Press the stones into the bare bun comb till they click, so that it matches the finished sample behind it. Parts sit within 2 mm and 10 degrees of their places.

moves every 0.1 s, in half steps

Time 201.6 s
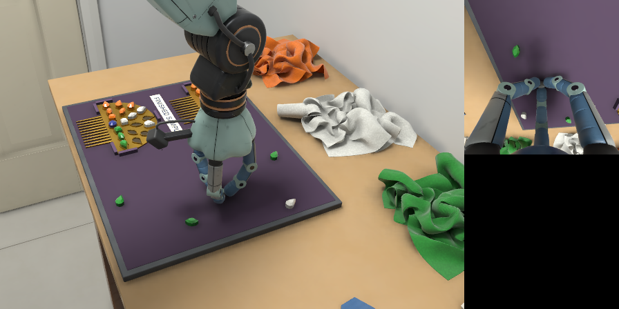C539 R501629382500600500521500598009t500488646i511506646m489506647e450506344

R494472508500512500500
R488472516500520500500
R480476525498530501500
R466486538499544502500
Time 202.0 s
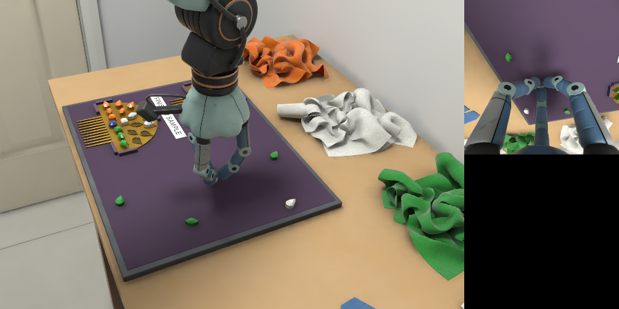C539 R497622386500600500540500592009t500488646i511506646m489506647e447503344

R457496551500556500500
R449500559500566500500
R445500565500572500500
R443500568500576500500
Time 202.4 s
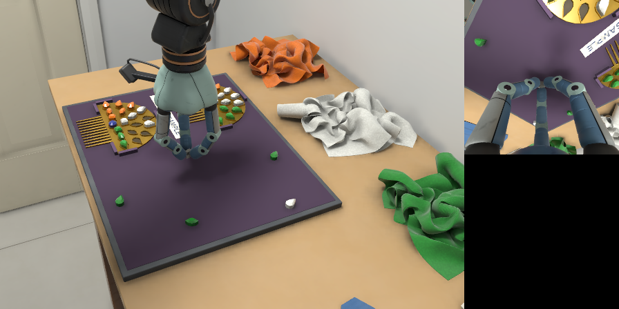C539 R487622398500600499575500566009t500488646i511506646m489506647e442503350

R445500565500576500500
R445500565502576501500
R445500565502576501500
R445500565500574500500
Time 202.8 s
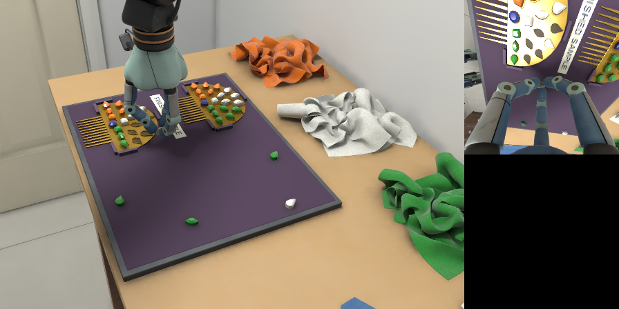C539 R473622414500600500600500507009t500488646i511506646m489506647e437504357

R447502564500574500500
R451510557500566500500
R460516548502554499500
R473518533502540499500
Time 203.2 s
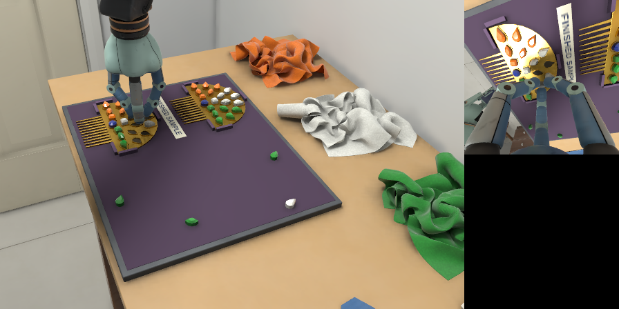C539 R463624426500600500592500462009t500488646i511506646m489506647e432508364

R483516520502524499500
R492510509501510502500
Ri497500498m503498498
hold
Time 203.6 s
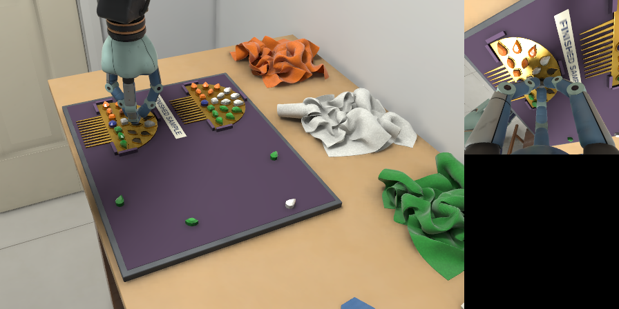C539 R462626427500600500589500455009t500488646i511507646m489506646e432510366

hold
hold
hold
hold
R500506500
